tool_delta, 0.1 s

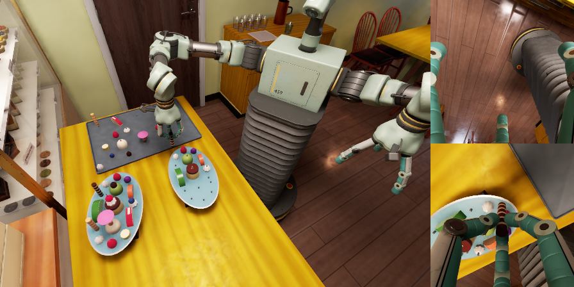R -151 602 589, 0 100 0, 63 0 78, 9, tips 0 -12 146, 10 6 146, -11 7 146. L 449 455 352, 0 100 0, -98 0 18, 142, tips 0 82 147, 71 -41 147, -71 -41 147. Base. Camera 766, 3 74 67, 100 -4 0

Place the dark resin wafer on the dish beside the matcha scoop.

R451462494501500500491t500513493i483490489m516490490 L500500500 B500500500
